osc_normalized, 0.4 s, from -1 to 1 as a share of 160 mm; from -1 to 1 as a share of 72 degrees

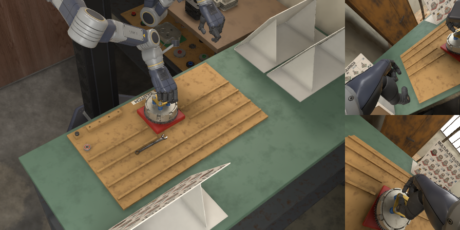R 462 -15 110, 3 -1 -100, 100 -8 3, 6, tips 17 32 107, 18 62 108, 7 43 74, -10 40 64, -21 39 59. L 362 258 202, 0 0 -100, -100 0 0, 24, tips 16 -20 106, 16 -74 108, 6 -44 74, -10 -40 66, -22 -39 59. Base. Camera 1306 -699 1303, -49 42 -76, 61 79 3

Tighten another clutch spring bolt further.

[0.001, 0.004, -0.022, 0.000, 0.000, 0.000, 0.88, 0.000, 0.000, 0.000, 0.000, 0.000, 0.000, 0.000, 0.000, 0.000, 0.000, 0.000, 0.008, 0.000, 0.000, 0.000, 0.000, 0.002, -0.001, 0.000, 0.000, 0.000, 0.49, 0.000, 0.000, 0.000, 0.000, 0.000, 0.000, 0.000, 0.000, 0.000, 0.000, 0.000, 0.000, 0.000, 0.000, 0.000, 0.000, 0.000, 0.000]
